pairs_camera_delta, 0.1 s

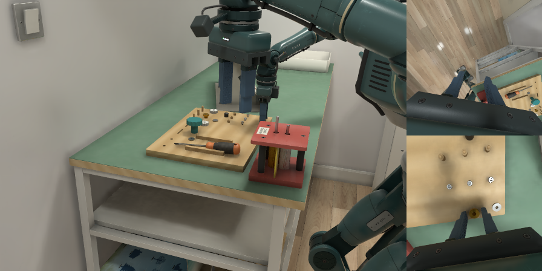R 210 -63 1371, -1 92 38, 28 -37 89, 32. L 55 -60 675, -1 92 39, -53 -34 78, 46. Base. Camera 1310, 1 -92 -39

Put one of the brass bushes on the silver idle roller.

R: grip=-18 | L: position x=+0 y=+0 z=+0 | base forward=+0 left=+0 turn_left=+0.0
